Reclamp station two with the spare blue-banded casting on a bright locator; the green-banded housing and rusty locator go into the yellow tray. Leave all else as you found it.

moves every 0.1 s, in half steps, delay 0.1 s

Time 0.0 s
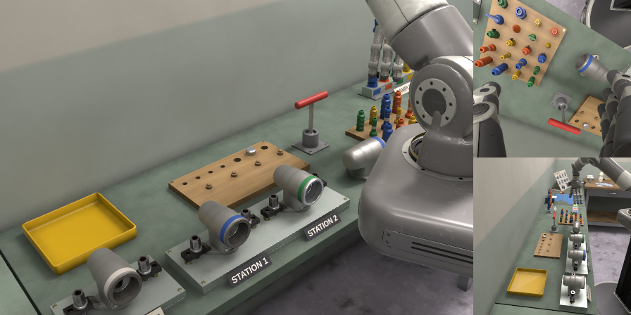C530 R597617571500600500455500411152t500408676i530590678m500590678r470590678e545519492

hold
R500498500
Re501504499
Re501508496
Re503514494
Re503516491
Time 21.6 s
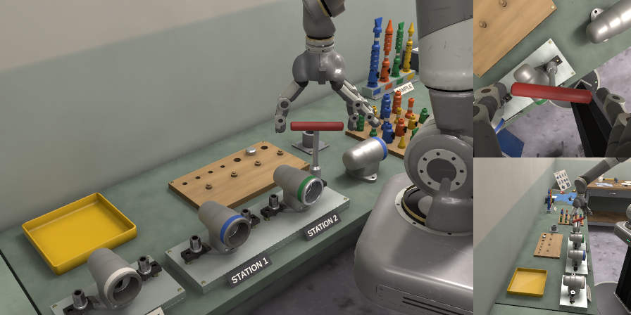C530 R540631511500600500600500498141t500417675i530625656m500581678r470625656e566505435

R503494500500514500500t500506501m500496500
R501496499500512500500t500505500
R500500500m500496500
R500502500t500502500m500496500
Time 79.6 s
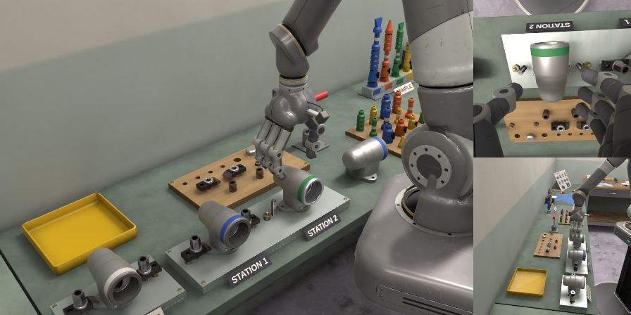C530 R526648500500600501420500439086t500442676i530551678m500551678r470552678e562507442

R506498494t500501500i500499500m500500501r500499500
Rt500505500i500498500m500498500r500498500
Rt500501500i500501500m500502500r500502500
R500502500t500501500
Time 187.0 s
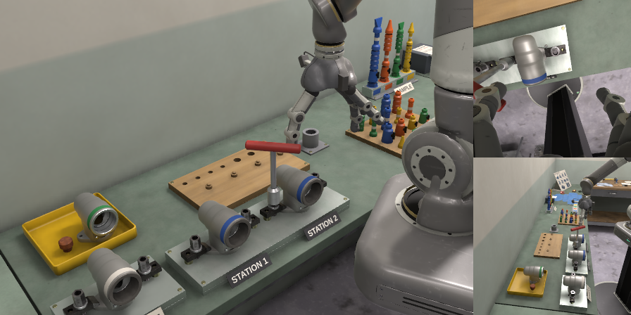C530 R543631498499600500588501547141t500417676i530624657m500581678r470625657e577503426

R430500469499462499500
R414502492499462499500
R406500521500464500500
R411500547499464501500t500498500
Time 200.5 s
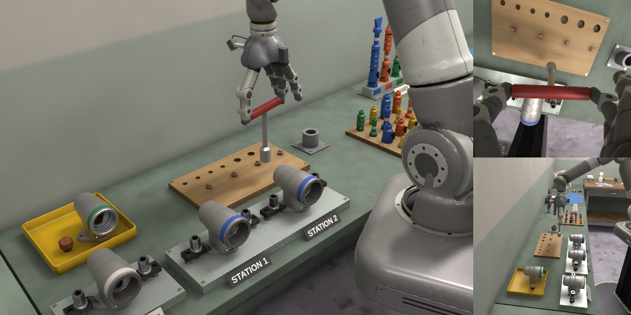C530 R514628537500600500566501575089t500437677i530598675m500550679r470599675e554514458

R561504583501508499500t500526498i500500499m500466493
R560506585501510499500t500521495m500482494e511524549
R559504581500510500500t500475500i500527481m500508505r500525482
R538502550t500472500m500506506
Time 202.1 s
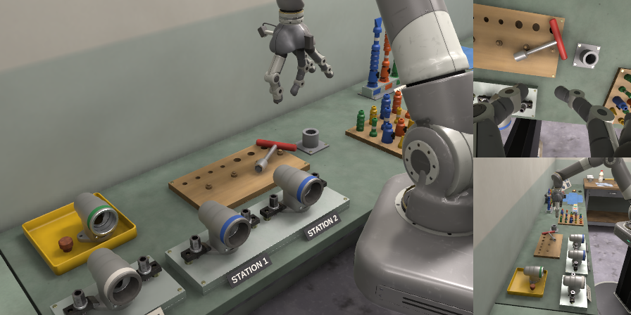C530 R529629557500600500572500570036t500453676i530625657m500512678r470624657e556521471

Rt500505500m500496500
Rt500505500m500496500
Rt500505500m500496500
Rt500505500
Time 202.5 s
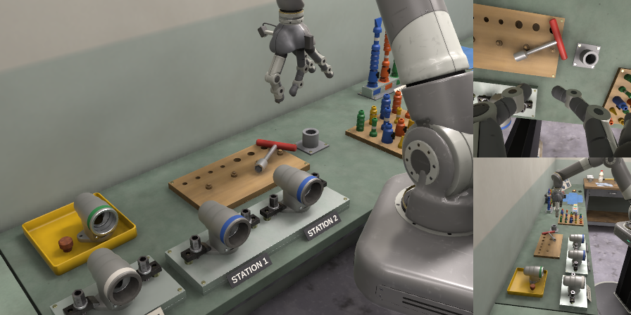C530 R529629557500600500572500570026t500458676i530625657m500508678r470624657e556521471

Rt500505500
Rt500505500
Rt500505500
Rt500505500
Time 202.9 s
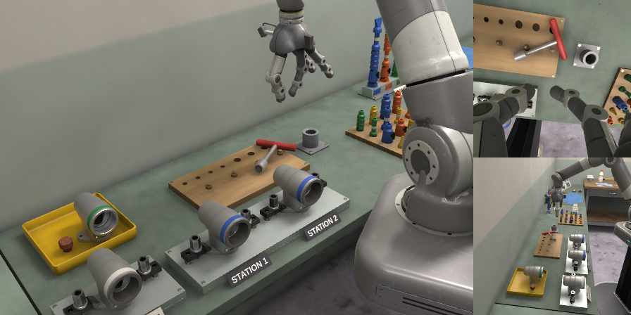C530 R529629557500600500572500570021t500463676i530625657m500507678r470624657e556521471

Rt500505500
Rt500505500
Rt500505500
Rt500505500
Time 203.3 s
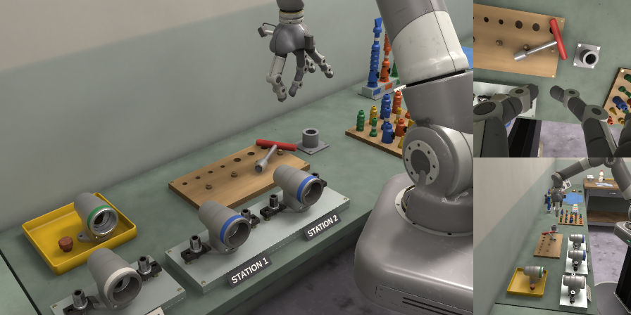C530 R529629557500600500572500570015t500468676i530625657m500507678r470624657e556521471

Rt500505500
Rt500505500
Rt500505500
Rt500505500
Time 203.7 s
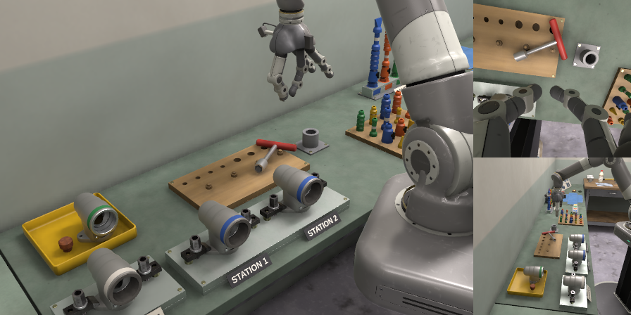C530 R529629557500600500572500570009t500474676i530625657m500507678r470624657e556521471

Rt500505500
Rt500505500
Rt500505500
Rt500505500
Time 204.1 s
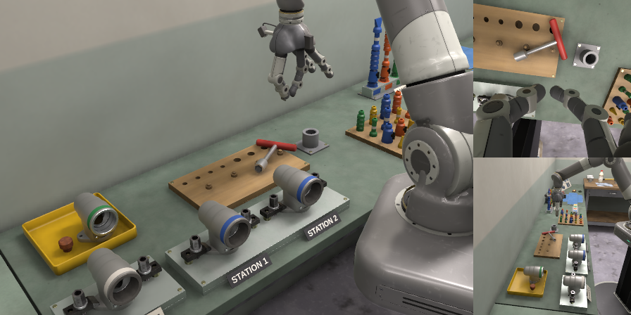C530 R529629557500600500572500570004t500479676i530625657m500507678r470624657e556521471

R500504503500504500500t500499500m500513500
R496520507500516500500t500490500m500521500
R492534514500526500500t500481500m500528500
R492540517500532500500t500475500m500529500
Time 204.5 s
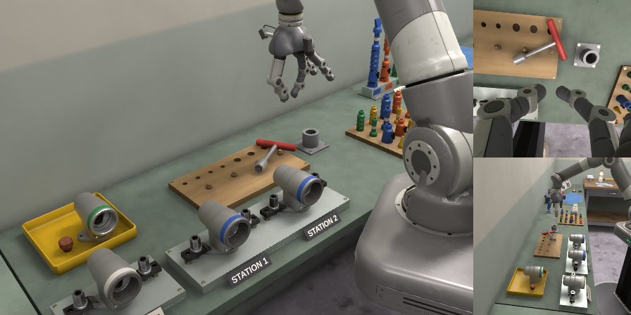C530 R528633559500600500579500561028t500473676i530625657m500524678r470624657e554523473

R492538517500534500500t500472500m500529500
R492538514500534500500t500471500m500528500
R490540513501534501500t500471500m500528500
R492538514503534500500t500470500m500528500
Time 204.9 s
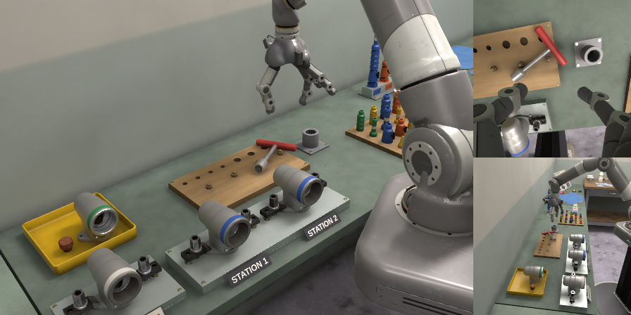C530 R526642562500600499592501539094t500441677i530625657m500559679r470624657e550528478

R493538516501536499500t500480500m500521500
R490538516500534500500t500486499
R490540516501534501500t500491499
R492538514501534501500
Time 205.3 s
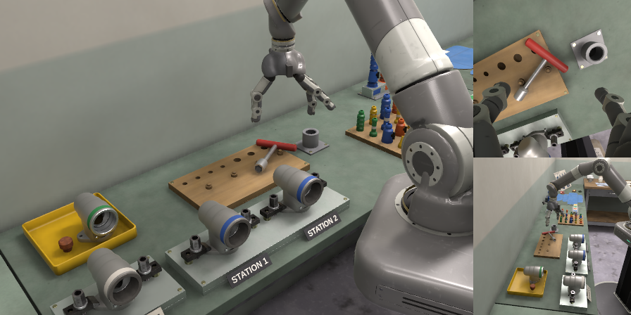C530 R524651566500600500600500509136t500420676i530625657m500580679r470624657e545533482

R492538514500534500500t500496499
R490538516501534499500t500499500
R492540514501534499500
R492538514501534501500
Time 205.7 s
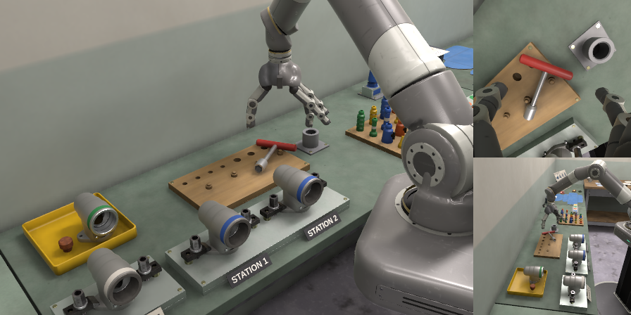C530 R523659569500600500599500486139t500418676i530625657m500580679r470624657e540540486

R490538516501534501500
R492536514501532499500
R493530510500526500500
R497516506
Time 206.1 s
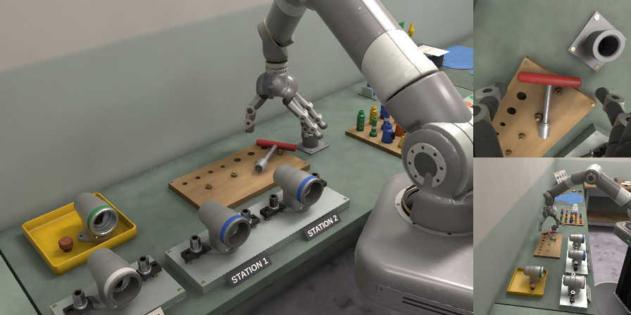C530 R521667572500600499593500463139t500418676i530625657m500580679r470624657e536547489

hold
hold
hold
R499518499501500499500
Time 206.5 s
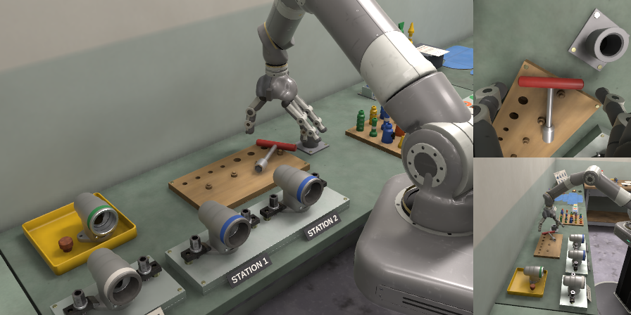C530 R521667573500600500592500462139t500418676i530625657m500580679r470624657e537547489

R499536499
R497538497e502516513
R499528499t500505500m500497500e504510510
R503516500
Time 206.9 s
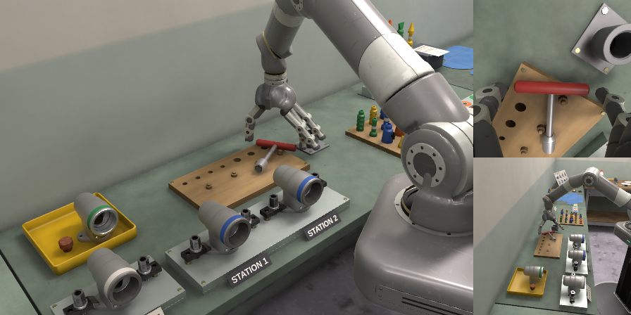C530 R520674572500600500592500462137t500419676i530625657m500579679r470624657e536550491

R500508500m500497500
Rt500502499m500497499
R500502500t500502499m500497499
Rt500502500m500496500
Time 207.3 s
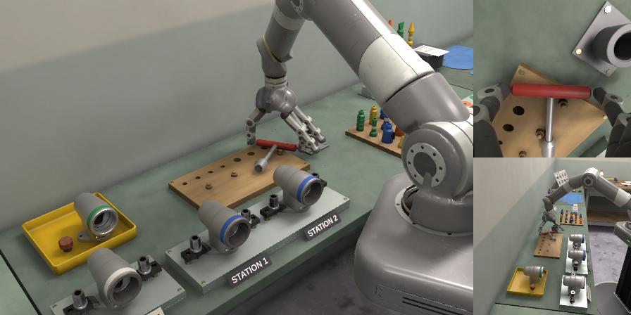C530 R521676572500600500592500462128t500423676i530625657m500574678r470624657e536551492

R500502500t500503500m500495500
Rt500503500m500495500
Rt500504500m500495500
Rm500495500
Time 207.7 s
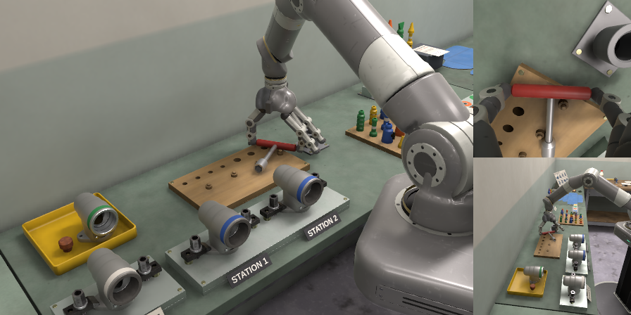C530 R520676572500600500592500462118t500427676i530625657m500569678r470624657e536551492

Rt500503500m500495500
R500498500t500502501m500495501
R500494500t500509501i500495505m500484501r500495504
R499488499t500515502i500493506m500475501r500493506
R499478499t500514502i500493506m500479501r500492506
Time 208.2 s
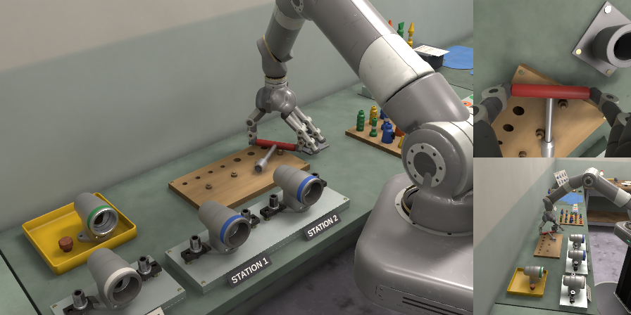C530 R520674572500600500592500462114t500428676i530620661m500565679r470619661e536551491

R498470496t500514501i500492506m500480500r500492506
R497462492t500513501i500492506m500482500r500492506
R495456487t500512501i500492506m500483500r500492505
R494448483t500511501i500492505r500492505
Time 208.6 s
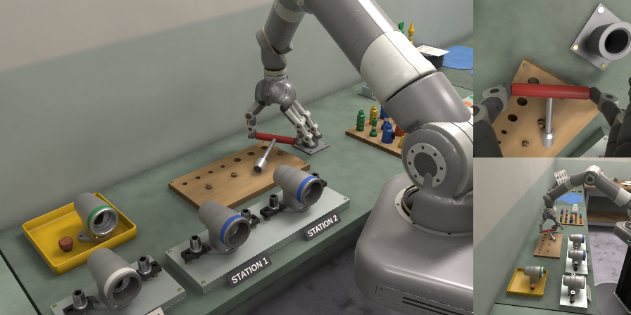C530 R520667571500600501592500462114t500428676i530612667m500566678r470611667e536546488

R491444478i500492505m500483500r500492505
R488442469t500510501i500492505m500484500r500492505
R485442464i500492505r500492504
R482446458i500494503r500491504
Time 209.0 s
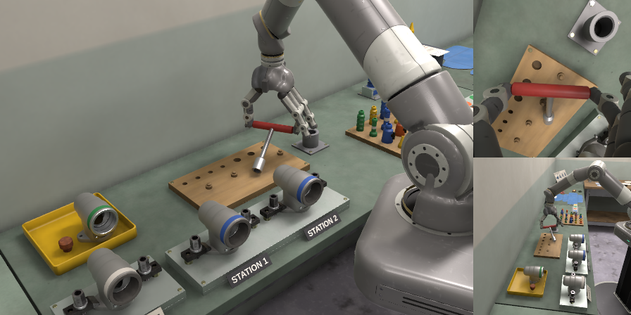C530 R517655564500600501592500462115t500428676i530603673m500566678r470602673e537537480

R481452454i500497501r500493503
R479458450i500498501
R477464445i500497501
R477472445r500499501
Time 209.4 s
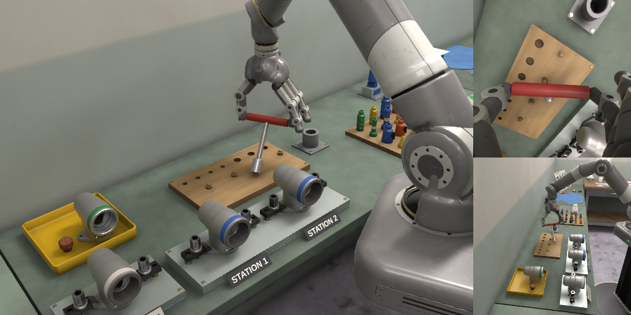C530 R512645552500600501592500462115t500428676i530598675m500566678r470595676e537528470

R479478450
R480482451i500498501m500485501
R482482452
R485478466
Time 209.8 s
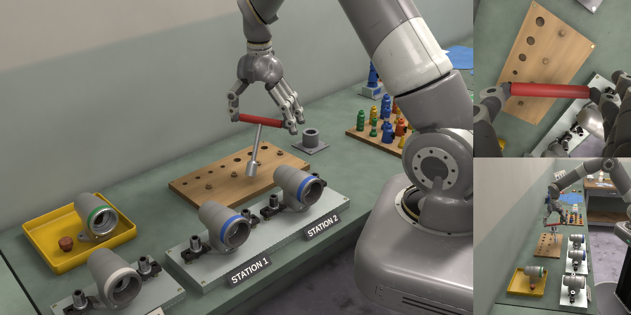C530 R508642542500600501592500462115t500428676i530595676m500566678r470595676e537523462

R491474483
R497474494
R500474497
R500482497499500501500
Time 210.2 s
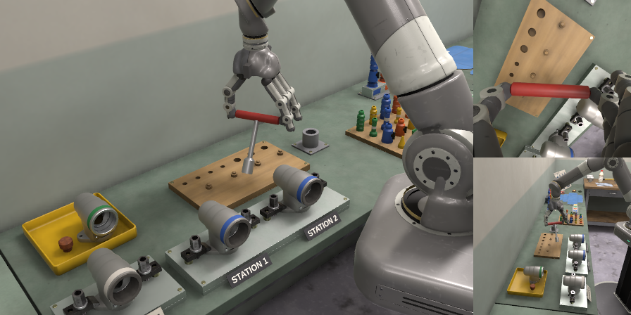C530 R507636540500600501592500462115t500428676i530595676m500566678r470595676e539520459

hold
hold
hold
R500494500t500513501i500502499m500480500r500502499
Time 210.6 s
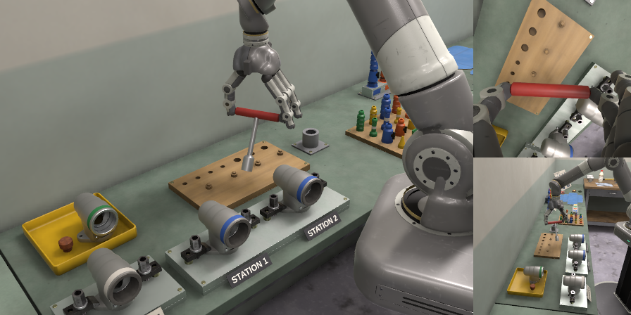C530 R507636540500600500592500462115t500428676i530595676m500566678r470595676e539520458

R503490503t500523501i500504498m500466498r500504498
R512492511504492498500t500530500i500503498m500455495r500503499
R523494522508484497500t500531500i500500499r500501500e514496505
R532494530510476496500i500498501r500498501
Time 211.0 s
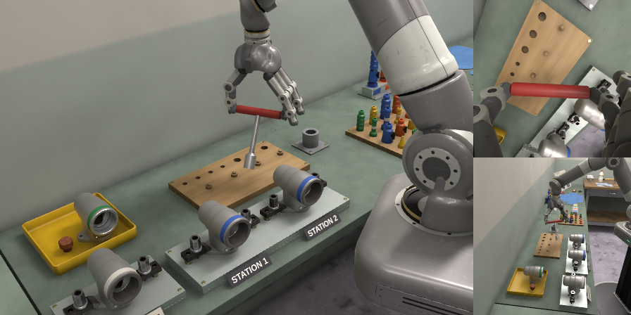C530 R509634542501600503595500467113t500429676i530597675m500565678r470598675e541520459

R539494537513472495500
R541494539515470495500t500530500r500498501
R540494536516470498500
R539494537516468498500
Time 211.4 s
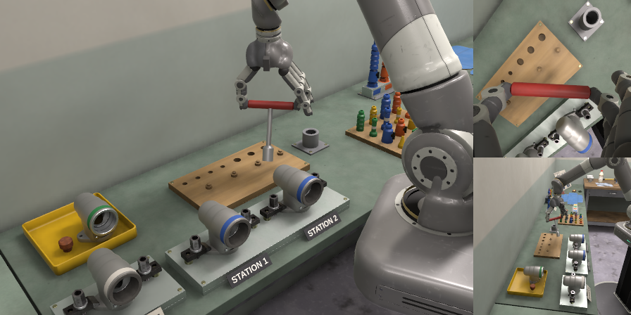C530 R518633551502599514599500490113t500429676i530596676m500565678r470596676e545518459

R542494537516470498500
R539494537517470500500
R540494536516470501500
R542494537517470502500
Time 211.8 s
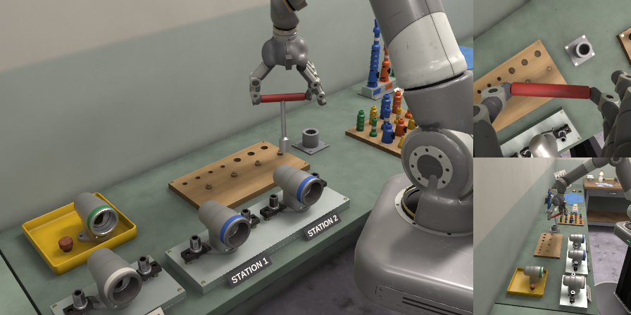C530 R527633560498597526599499514113t500429676i530596676m500565678r470595676e551516460

R542496537516470504500
R542494537516470504500
R543494539516470504500
R543494539514470505500
